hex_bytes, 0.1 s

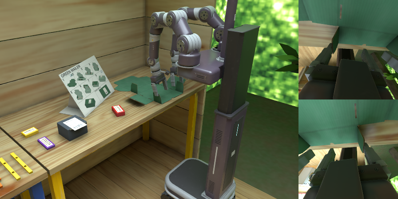R 212 747 1767, 9 96 -27, 67 14 73, 90. L 87 748 1634, 26 96 -7, 67 -13 73, 91. Base. Camera 826, 0 45 90, 100 -1 0

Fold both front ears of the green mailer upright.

82B7C08A08298127F377282583E89B7E180B815747800800800
